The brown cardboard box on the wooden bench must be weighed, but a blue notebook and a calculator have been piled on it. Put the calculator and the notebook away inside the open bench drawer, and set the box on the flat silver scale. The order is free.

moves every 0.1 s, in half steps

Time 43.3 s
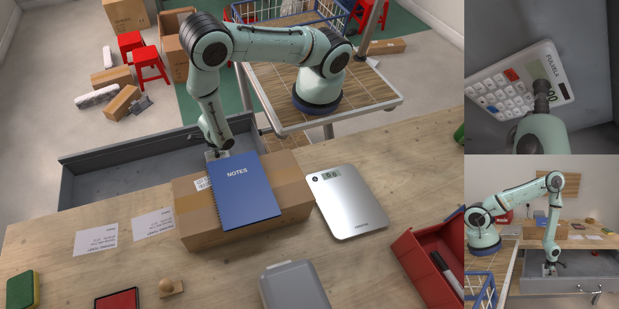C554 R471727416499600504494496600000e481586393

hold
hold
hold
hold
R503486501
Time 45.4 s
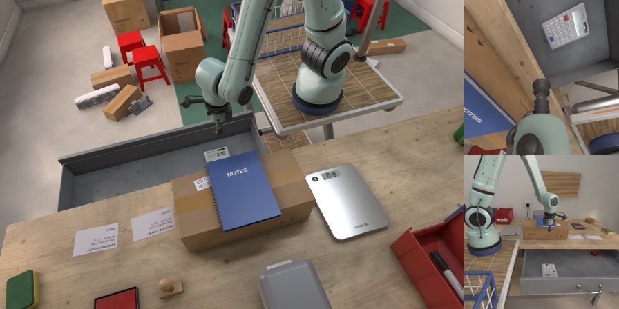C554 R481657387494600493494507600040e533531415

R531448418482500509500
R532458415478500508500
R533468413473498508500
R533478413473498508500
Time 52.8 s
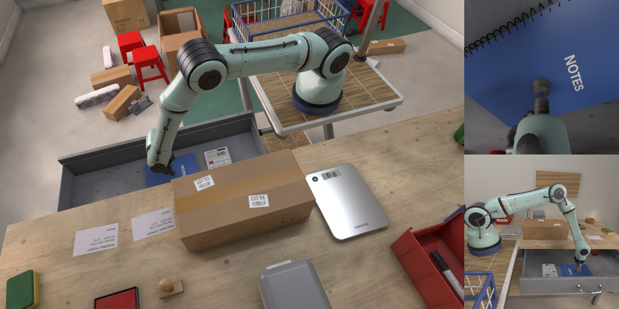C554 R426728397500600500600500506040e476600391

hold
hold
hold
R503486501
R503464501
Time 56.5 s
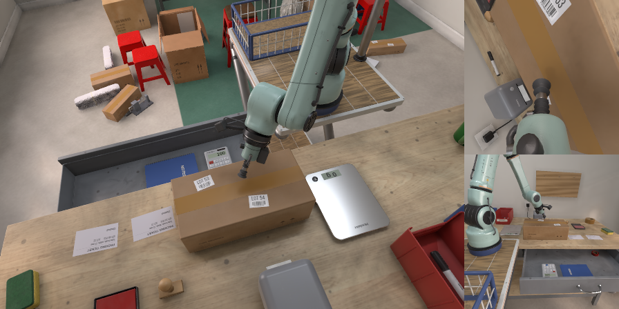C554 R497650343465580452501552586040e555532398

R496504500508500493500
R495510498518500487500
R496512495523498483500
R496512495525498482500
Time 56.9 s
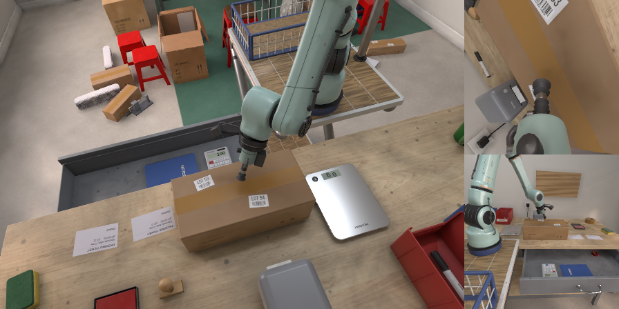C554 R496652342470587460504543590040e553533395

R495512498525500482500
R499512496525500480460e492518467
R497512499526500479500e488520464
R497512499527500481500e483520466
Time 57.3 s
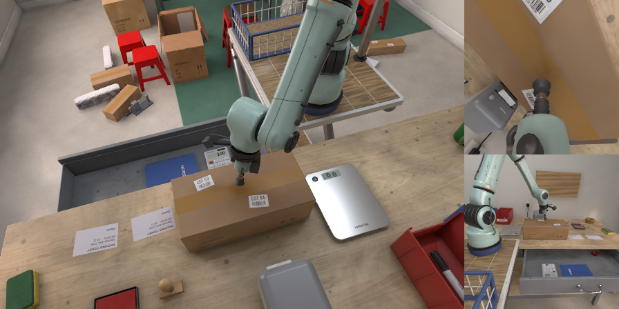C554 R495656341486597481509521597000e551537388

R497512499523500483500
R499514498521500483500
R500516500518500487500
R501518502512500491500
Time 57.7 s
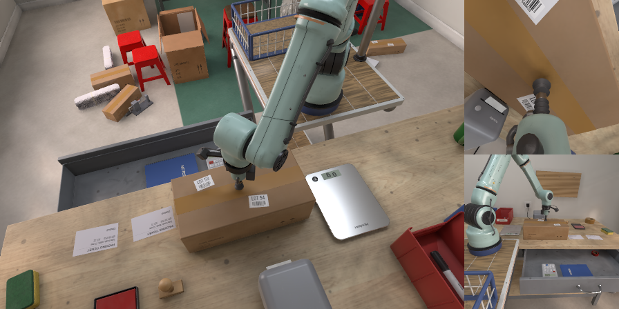C554 R495660340498600498511503599000e547542381

R501518502505500496500
R501516504
R501508504
hold
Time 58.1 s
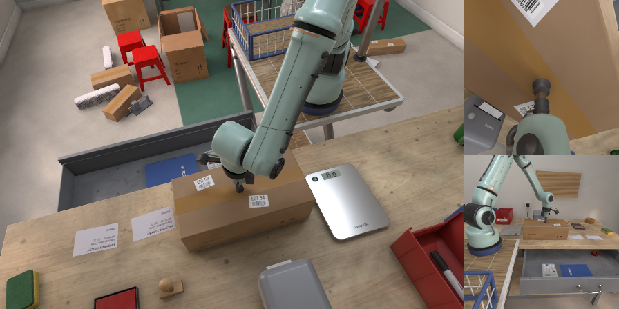C554 R495663340500600500511500599000e545544378

hold
R501482502
R505464502
R513446501
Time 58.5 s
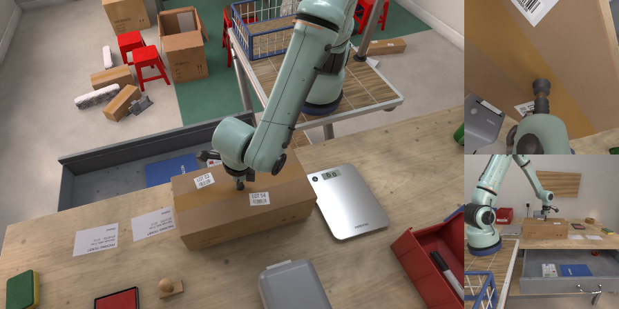C554 R496659340500600500511500599000e546543380

R528436500500500500500
R553442499
R577456499
R591474498
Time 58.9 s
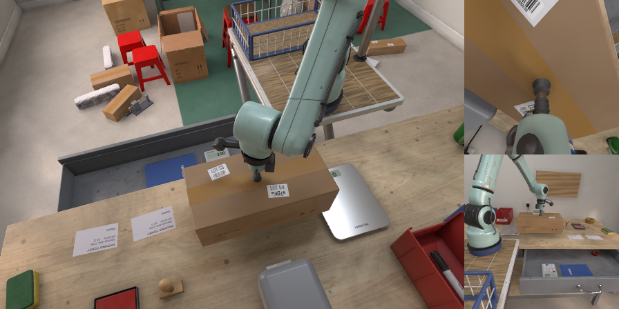C554 R509649340500600500511500599000e555536389

R599488497
R603494495
R604494497e546490521
R602494498
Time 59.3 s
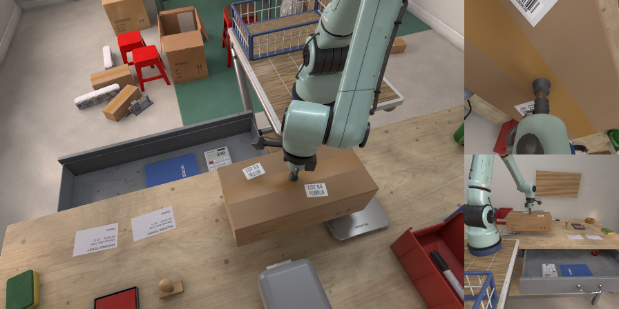C554 R532648339500600500511500599000e565533395

R602494498
R598494499
R596494498
R589494498
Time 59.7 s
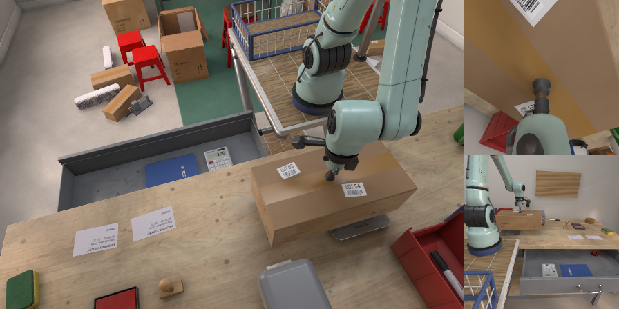C554 R551648338500600500512500599000e572531400

R583498499
R572504498
R561508498
R547516499
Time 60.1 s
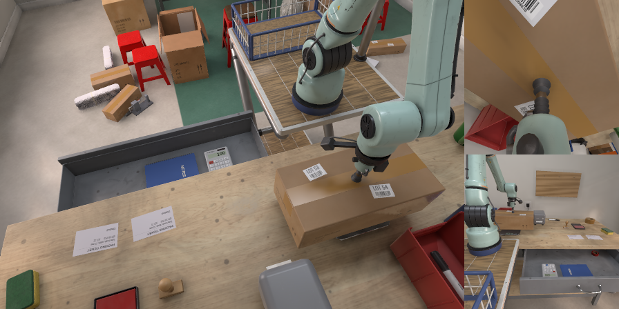C554 R569651338500600500511500599000e578531400

R534522500
R522524500
R511522502
R503516503
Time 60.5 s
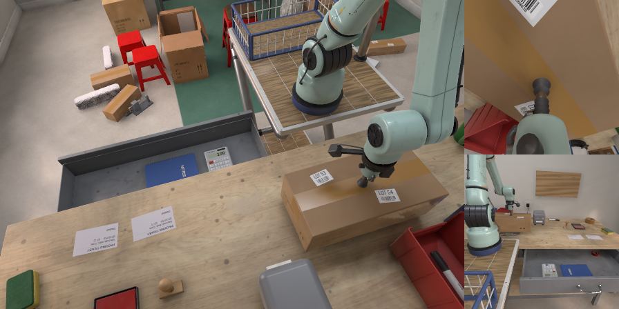C554 R573657338500600500511500599000e582534396

R499510503
R498504501
hold
hold
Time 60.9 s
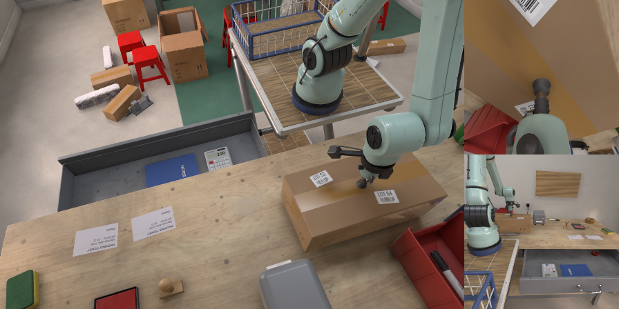C554 R573658338500600500511500599000e582535394

R499504503500500500530
hold
hold
hold
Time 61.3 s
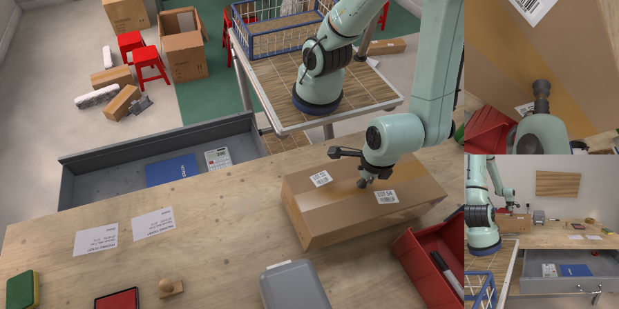C554 R573659337500600500511500599040e582535394

hold
hold
R499486503
R499464503497500499500
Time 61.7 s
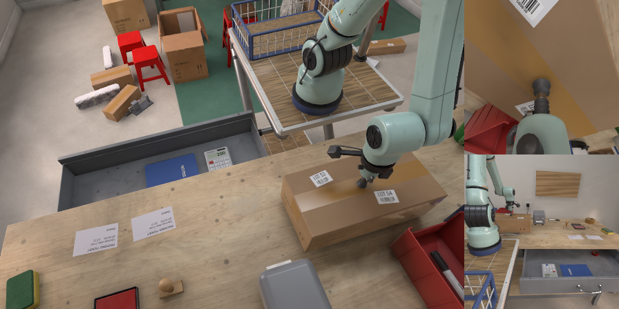C554 R573658338500600500511500599040e582534395

R501442502489500498500
R501426502477502496500
R499422503472500494500
R501424502469500492500
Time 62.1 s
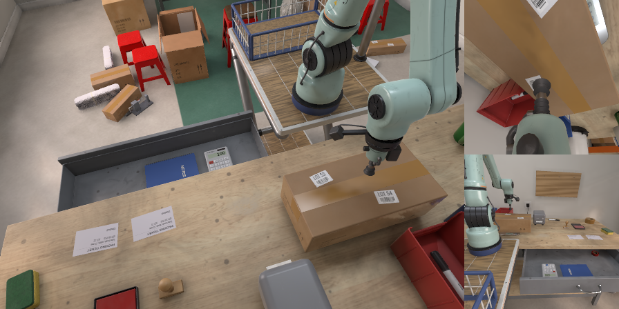C554 R573641337504598483512517598040e575528411

R501430502470500494500
R499434503473500495500
R499440503477500496500
R501448502483500496500
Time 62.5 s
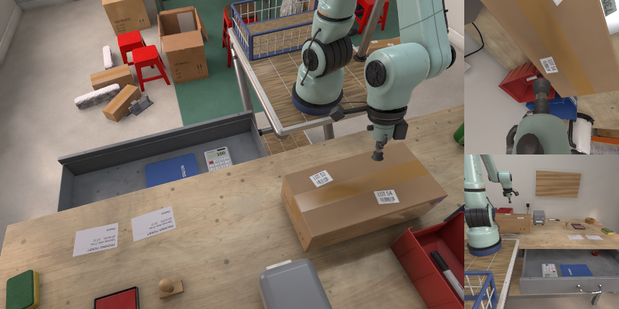C554 R573627338508593464513535593040e567524429

R501462502490500497500
R501482502496500500500
hold
hold
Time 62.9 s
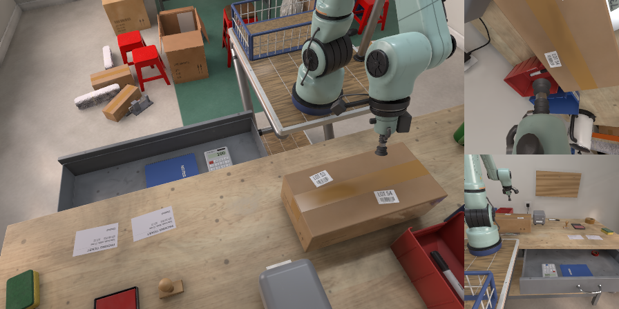C554 R573624337509592461513538592040e564524433

hold
hold
hold
hold
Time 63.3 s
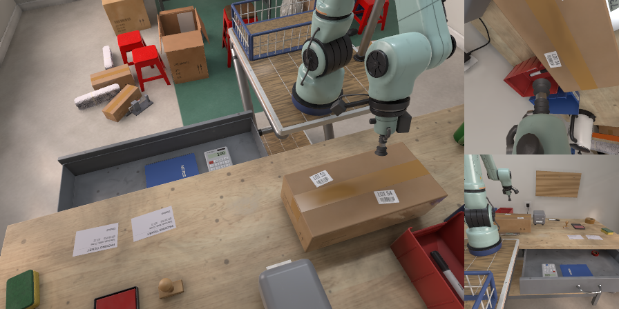C554 R573624337509592461513538592040e564524433

hold
hold
hold
hold
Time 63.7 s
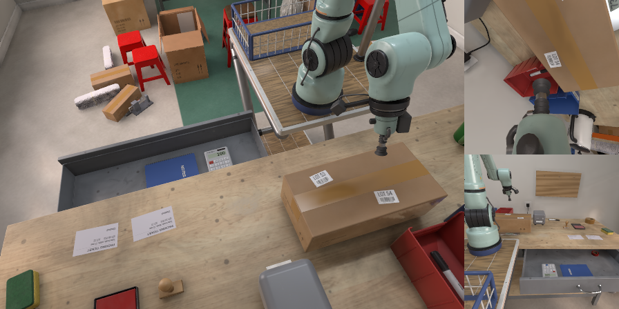C554 R573624337509592461513537592040e564524433

done
